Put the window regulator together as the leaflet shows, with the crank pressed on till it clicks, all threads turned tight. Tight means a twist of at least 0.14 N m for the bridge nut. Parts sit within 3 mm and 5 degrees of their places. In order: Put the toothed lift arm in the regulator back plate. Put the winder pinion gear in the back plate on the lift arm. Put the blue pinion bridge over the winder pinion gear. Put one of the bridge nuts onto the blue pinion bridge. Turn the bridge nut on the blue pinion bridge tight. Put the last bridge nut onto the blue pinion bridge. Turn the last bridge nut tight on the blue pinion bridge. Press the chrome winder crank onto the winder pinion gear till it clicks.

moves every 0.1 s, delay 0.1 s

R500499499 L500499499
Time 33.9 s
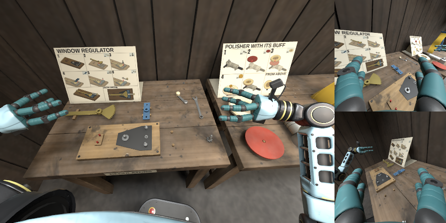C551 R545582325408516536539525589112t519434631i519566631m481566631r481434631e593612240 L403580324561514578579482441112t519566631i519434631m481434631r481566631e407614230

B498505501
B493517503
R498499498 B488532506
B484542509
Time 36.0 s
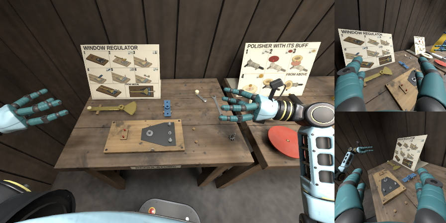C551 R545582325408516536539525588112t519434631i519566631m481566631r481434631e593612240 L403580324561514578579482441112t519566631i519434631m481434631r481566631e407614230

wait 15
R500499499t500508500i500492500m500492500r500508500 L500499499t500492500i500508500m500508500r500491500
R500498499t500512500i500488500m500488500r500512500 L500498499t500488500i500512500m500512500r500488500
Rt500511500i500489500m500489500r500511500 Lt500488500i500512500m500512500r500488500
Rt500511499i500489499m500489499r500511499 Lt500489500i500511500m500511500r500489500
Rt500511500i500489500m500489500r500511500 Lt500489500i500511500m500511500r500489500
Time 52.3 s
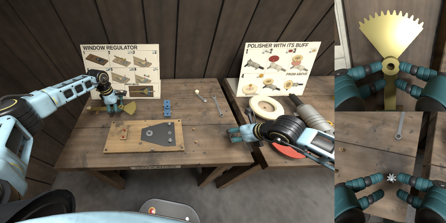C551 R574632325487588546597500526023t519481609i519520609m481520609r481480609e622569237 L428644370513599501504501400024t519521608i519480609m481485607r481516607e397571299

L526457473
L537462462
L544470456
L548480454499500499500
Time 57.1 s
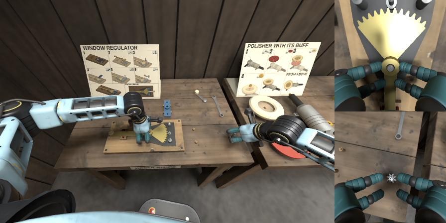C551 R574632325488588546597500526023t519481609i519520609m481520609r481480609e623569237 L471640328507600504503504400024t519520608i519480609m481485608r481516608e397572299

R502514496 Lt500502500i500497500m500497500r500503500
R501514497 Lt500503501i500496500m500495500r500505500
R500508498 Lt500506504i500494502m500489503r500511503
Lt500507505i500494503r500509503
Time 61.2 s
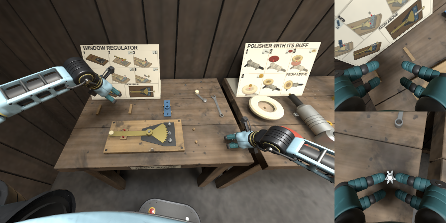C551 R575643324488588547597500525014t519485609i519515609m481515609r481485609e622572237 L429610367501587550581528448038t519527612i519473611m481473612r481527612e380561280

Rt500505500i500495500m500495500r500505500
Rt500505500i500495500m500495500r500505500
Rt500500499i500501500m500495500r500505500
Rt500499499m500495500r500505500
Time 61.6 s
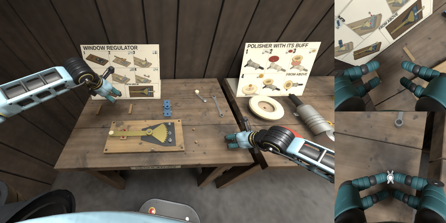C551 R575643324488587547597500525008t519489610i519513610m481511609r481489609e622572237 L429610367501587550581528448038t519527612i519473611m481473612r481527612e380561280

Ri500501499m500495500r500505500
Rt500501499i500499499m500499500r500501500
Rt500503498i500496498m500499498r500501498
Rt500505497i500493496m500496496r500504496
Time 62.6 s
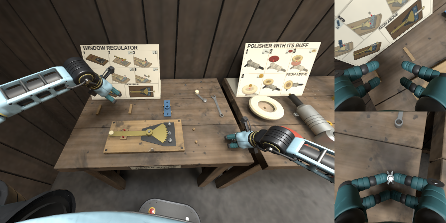C551 R575643324488588547597500525007t519489609i519512609m481506607r481494607e622572237 L429610367501587550581528448038t519527612i519473611m481473612r481527612e380561280

R499488499500498500500
R495476499499495499500
R484467500498490499500
R471466501497485498500
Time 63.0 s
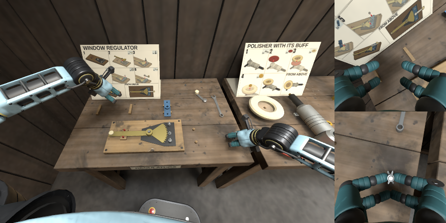C551 R574639324487588546596500528007t519490609i519512609m481506607r481494607e622571237 L429610367501587550581528448038t519527612i519473611m481473612r481527612e380561280

R457469503497481498500
R449475503498479498500
R443481504498478499500
R441486503499479499500
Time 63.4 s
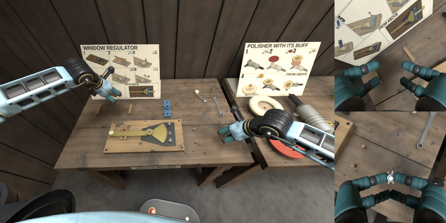C551 R559628325479590539587498549007t519490609i519512609m481506607r481494607e621572244 L429610367501587549581528448038t519527612i519473611m481473612r481527612e380561280

R439490503499479500500e479512542
R439493503500479500500
R439496504500479501500
R439498503501479501500
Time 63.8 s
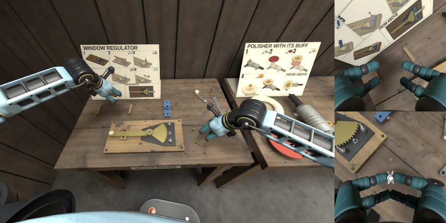C551 R537625326471590532571498570007t519490609i519512609m481506607r481494607e613577258 L429611367501587550581528448038t519527612i519473611m481473612r481527612e380561280

R439501503501479502500
R440503503502480502500
R443507503502480503500
R449511502502481503500
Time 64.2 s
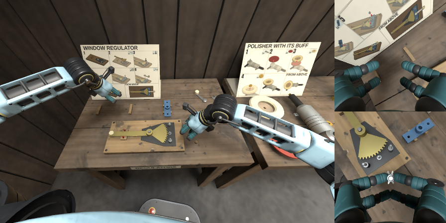C551 R513627328462589523549499587007t519490609i519512609m481506607r481494607e599582274 L429611367501587549581528448038t519527612i519473611m481473612r481527612e380561280

R462513501502485503500
R476514500502490502500
R489510500
hold
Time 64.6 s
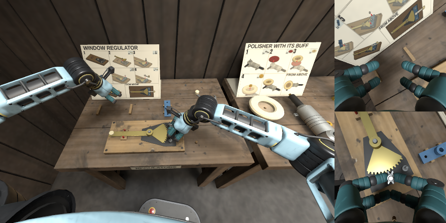C551 R502631328457588518535498594007t519490609i519512609m481506607r481494607e591585278 L429611367501587549581528448038t519527612i519473611m481473612r481527612e380561280

hold
R501500499
hold
hold
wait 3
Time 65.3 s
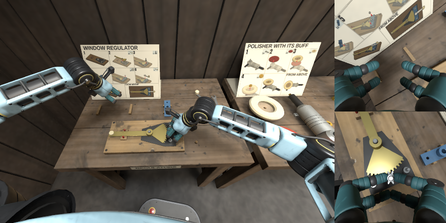C551 R502632328456588518535498594007t519490609i519512609m481506607r481494607e591585278 L429611367502587549581528448038t519527612i519473611m481473612r481527612e380561280

R500500499500500501500
R500503499
R500505499500499501500
R501506498
R501506498
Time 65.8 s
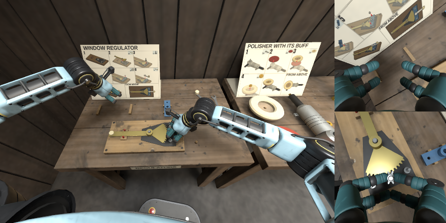C551 R501633328455588518535498594007t519490609i519512609m481506607r481494607e591586278 L429611367502587549581528448038t519527612i519473611m481473612r481527612e380561280

R501506499
R501506499
R501506499
R501507499
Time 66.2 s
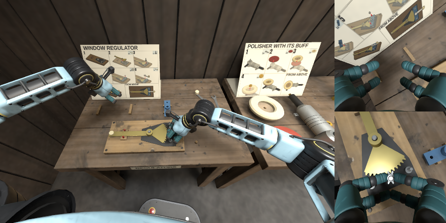C551 R501636328455588518534499594007t519490609i519512609m481506607r481494607e591587278 L429611367502587549581528448038t519527612i519473611m481473612r481527612e380561280

R501506499
hold
R501499499
hold
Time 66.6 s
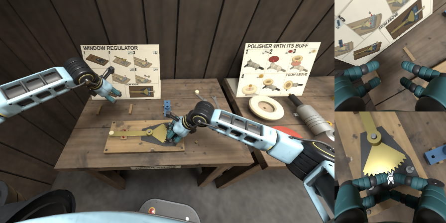C551 R501637328455587518534498594006t519490609i519512609m481506607r481494607e591587277 L429611367502587550581528448038t519527612i519473611m481473612r481527612e380561280

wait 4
Rt500502498i500495497m500497498r500503498 Lt500501501i500499501m500499501r500501501
Rt500501500i500499500m500499500r500501500
Rt500498500i500502500m500502500r500498500
Rt500496500i500504500m500504500r500496500
Rt500493500i500507500m500509500r500491500
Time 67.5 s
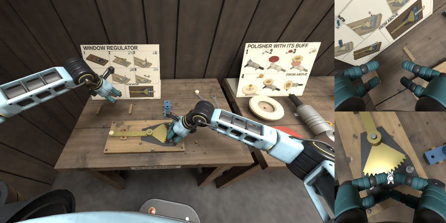C551 R502636328455588518534498594010t519488609i519514609m481507608r481493608e591587277 L429611367502587550581528448040t519528612i519472612m481472612r481528612e380561280

Rt500483501i500515502m500518502r500482502
Rt500487502i500511502m500516503r500484503
Rt500492501i500507501
Rm500506501r500494501
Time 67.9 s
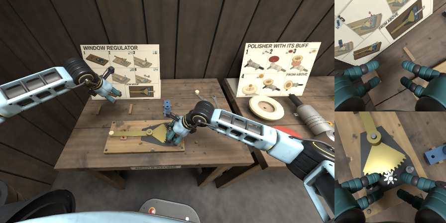C551 R502637328455588518534498594036t519474610i519526611m481522610r481478610e591587277 L429611367502587549581528448040t519528612i519472612m481472612r481528612e380561280

hold
hold
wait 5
R500496499 L505499499500499500500
R500487499 L516501499499497498500
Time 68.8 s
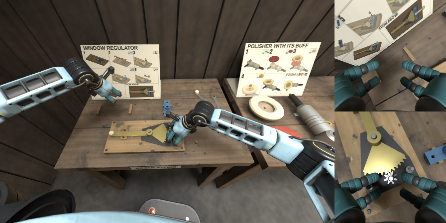C551 R502637328455588518534498594037t519474611i519527611m481526610r481474610e591587277 L429611367502587549581528448040t519528612i519472612m481472612r481528612e380561280

R501475499500501500500 L530503499498495496500
R504464500500503499500 L546505499498492493500
R509457501501506498500 L557505499498489491500
R518454504502510495500 L563506498499487489500
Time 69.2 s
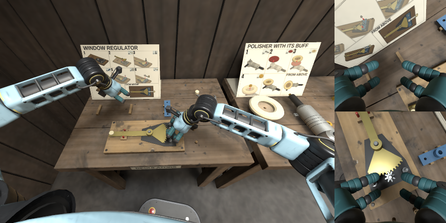C551 R503625328457588520538498593037t519474611i519527611m481526610r481474610e592583279 L443612367503588548587521455040t519528612i519472612m481472612r481528612e386564288

R528456507504513492500 L565507498499486488500
R537462509506516490500 L565509498497486489500
R541469511508517489500 L565511499494486491500
R546476512509517490500 L564513499491485493500
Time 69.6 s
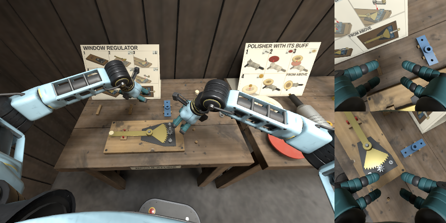C551 R512613331468590530551489586037t519474611i519527611m481526610r481474610e596577279 L463615367507589546595509469040t519528612i519472612m481472612r481528612e394568297

R549481514509517491500 L561515500488484496500
R554485514508517492500 L557518500486484498500
R557488516507517494500 L552523499485485500500
R559492516504517498500 L547531499486485500500
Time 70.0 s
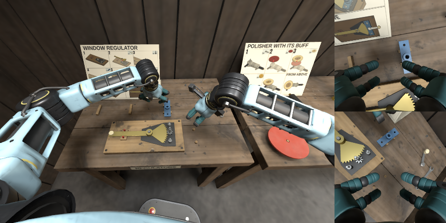C551 R532606338487588546567474570037t519474611i519527611m481526610r481474610e604570274 L486623367502595530599501490040t519528612i519472612m481472612r481528612e420573310

R559495517502516501500 L538536499489487500500
R559498517499516503500 L525535499494491499500
R558501517499515504500 L513528499498495499500
R556506516499515504500 L503517499
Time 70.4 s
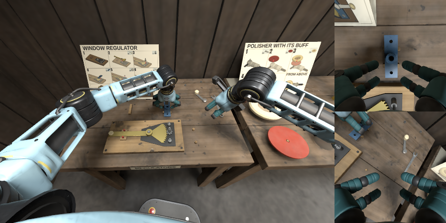C551 R551605343493588548578475557037t519474611i519527611m481526610r481474610e609569267 L496634367499598520600500502040t519528612i519472612m481472612r481528612e433576312

R549510514500514503500
R537514510501512501500
R523515506502508500500 L499500499
R511510503
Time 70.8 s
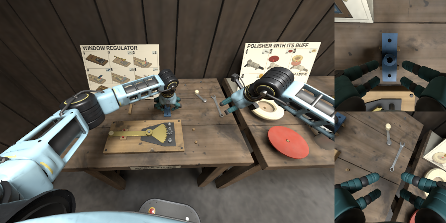C551 R567609348497588548587478544037t519474611i519527611m481526610r481474610e614569261 L497637367499598520600500503040t519528612i519472612m481472612r481528612e435578311

R504504500501502499500
R500500499
hold
hold
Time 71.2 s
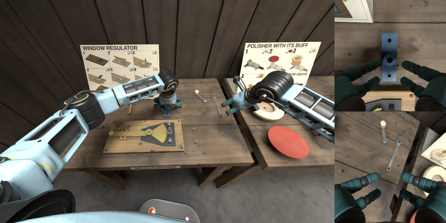C551 R570611349499587549588477541037t519474611i519527611m481526610r481474610e614569260 L497637367500598520600500503040t519528612i519472612m481472612r481528612e435578311

hold
hold
R498499500 L498499500
hold
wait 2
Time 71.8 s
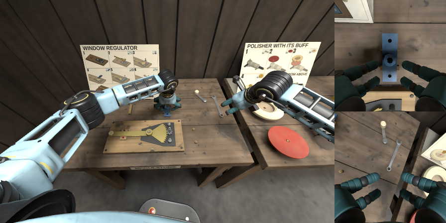C551 R569611349499587549588477541037t519474611i519527611m481526610r481474610e614570260 L497637367500598520600500503040t519528612i519472612m481472612r481528612e434578311

L498508499
L498517500499500500500
L498522500
L499520500
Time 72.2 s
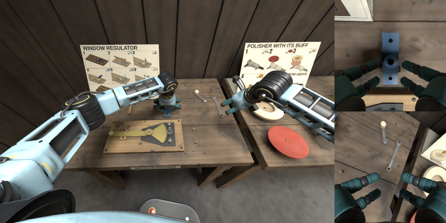C551 R569610349499587549588477541037t519474611i519527611m481526610r481474610e614570260 L496640368499598519600500503040t519528612i519472612m481472612r481528612e435579311

L499513499
hold
hold
hold
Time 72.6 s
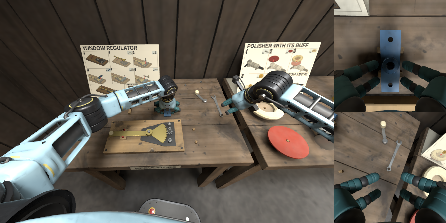C551 R569610349499587549588477541037t519474611i519527611m481526610r481474610e614570260 L496645367499598519600500503040t519528612i519472612m481472612r481528612e436581310

hold
Lt500497497i500503497m500503497r500497497
Lm500501500
Lm500499500
Lt500496499i500503499m500499501r500499500
Lt500496499i500504499r500500501
Lt500496499i500504499r500500501
Lt500495500i500505500r500500499
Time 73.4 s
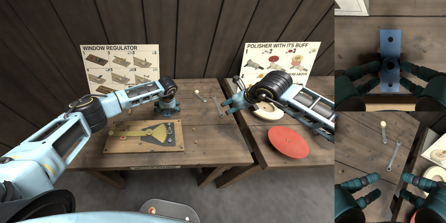C551 R569611349499587549588477541037t519474611i519527611m481526610r481474610e614570260 L496645367499598519600500503031t519523609i519476610m481472612r481526611e436581310

Lt500495500i500505500r500500499
Lt500501500i500505500r500501500
Lt500493495i500511493m500514494r500487494
Lt500487489i500520483m500525484r500477485
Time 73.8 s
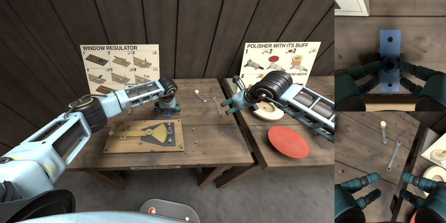C551 R569611349499587549588477541037t519474611i519527611m481526610r481474610e614570260 L496645367499598519600500503025t519521610i519480610m481472612r481527611e436581310

Lt500485489i500520483r500476484
Lt500484487i500522480m500525482r500473480
Lt500486490i500520483m500523485r500476483
Lt500485489i500521481m500524484r500475482
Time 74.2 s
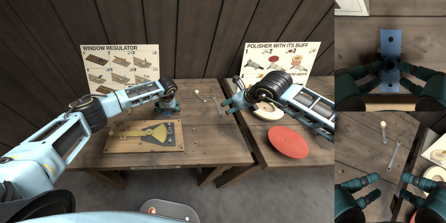C551 R569611349499587549588477541037t519474611i519527611m481526610r481474610e614570260 L496645367499598519600500503022t519519608i519481609m481475611r481526611e436581310

Lt500486490i500523478m500527480r500472478
Lt500488492i500520482m500523484r500475482
Lt500489493m500523485r500476483
L499493499
L499480498500500500500
L499464492t500488492i500521480m500524483r500474481
L500447481t500486490i500523477m500526479r500472477
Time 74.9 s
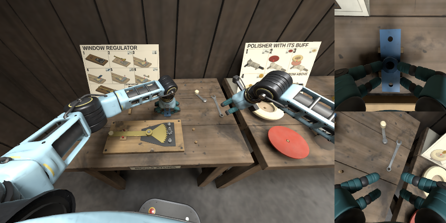C551 R569611349499587549588477541037t519474611i519527611m481526610r481474610e614569259 L496644367499598519600500503021t519518607i519481609m481475612r481526611e436580310

L501448466500501501500t500485489i500523476m500525479r500475479
L503454454t500484488i500524475m500526478r500474478
L503466445499501502500
L504477438499501502500
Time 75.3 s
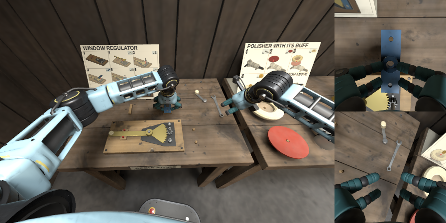C551 R569610349499587549588477541037t519474611i519527611m481526610r481474610e614570260 L497625355499598521600501502019t519517607i519482608m481478611r481523609e427574311

L503488435499501503500
L504498435
L503507444499500502500
L502514458
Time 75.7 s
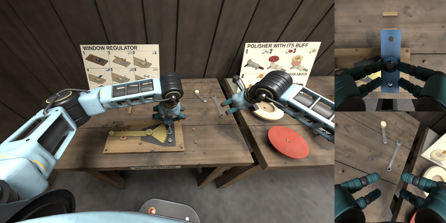C551 R569610349499587549588477541037t519474611i519527611m481526610r481474610e614570260 L498621334497598521600503501019t519517607i519482608m481478611r481523609e425576311

L501514474
L500509487499500501500
hold
hold
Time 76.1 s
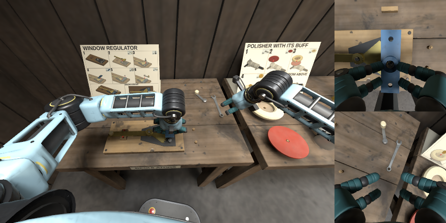C551 R569611349499587549588477541037t519474611i519527611m481526610r481474610e614570260 L499626325495598520600504502019t519517607i519482608m481478611r481523609e425578310

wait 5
Lt500485489i500524474m500526477
hold
hold
L500500499502500500500
L501501499505499500500
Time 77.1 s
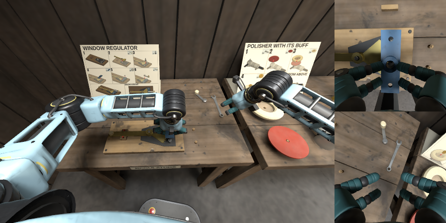C551 R569611349499587549588477541037t519474611i519527611m481526610r481474610e614570260 L499626325495598520600505502019t519518607i519482608m481478610r481523609e425578310

L501503499506499500500
L500505499
L500506499502499500500
L500506499
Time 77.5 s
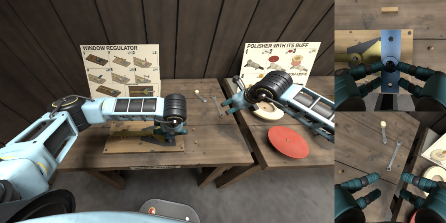C551 R569611349499587549588477541037t519474611i519527611m481526610r481474610e614570260 L499627325495597525600505503019t519518607i519482608m481478610r481523609e426579310

L499506499
L499506499
L499506499
L499506499
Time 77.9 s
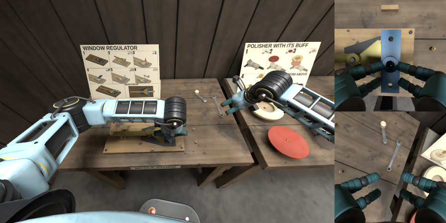C551 R569611349499587549588477541037t519474611i519527611m481526610r481474610e614570260 L499630325494597525600505504019t519518607i519482608m481478610r481523609e426580309

L499506499
L499506499
L499506499
L499506499
